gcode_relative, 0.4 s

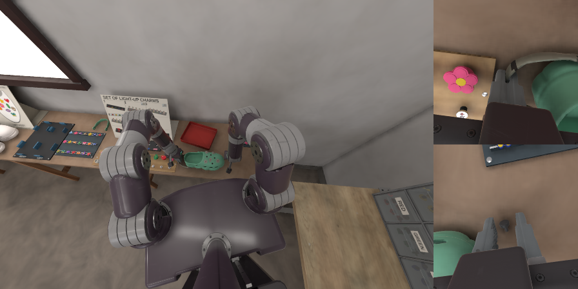R 365 -194 42, 40 -13 -91, -31 -95 -1, 27. L 423 138 18, -4 -11 -99, -31 -94 12, 4. Base. Head -13 61. Camera 7 -15 892, 47 -11 -87, -23 -97 0

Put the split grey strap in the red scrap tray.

T2 G91 G1 X2.0 Y5.4 Z28.4 A0.0 B0.0 C0.0 S5.1
